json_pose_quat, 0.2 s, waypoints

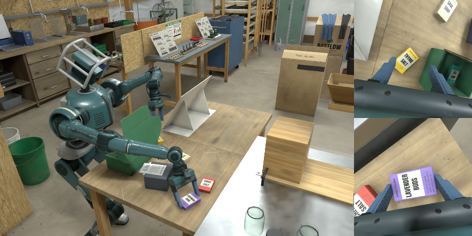R 710 -288 823, 33 -19 -92, -53 -85 -1, 89. L 379 153 939, 21 -27 -94, -5 -96 26, 71. Base. Camera 1022 -1147 1696, -33 82 -46, 93 35 -4
{"right": {"position": [0.710, -0.288, 0.823], "rotation": [0.048, 0.943, -0.269, 0.189], "gripper": 0.089}, "left": {"position": [0.379, 0.153, 0.939], "rotation": [0.134, 0.985, -0.012, 0.106], "gripper": 0.071}, "base": [0.000, 0.000, 0.000]}

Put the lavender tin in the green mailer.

{"right": {"position": [0.708, -0.289, 0.855], "rotation": [0.038, 0.949, -0.254, 0.183], "gripper": 0.076}}
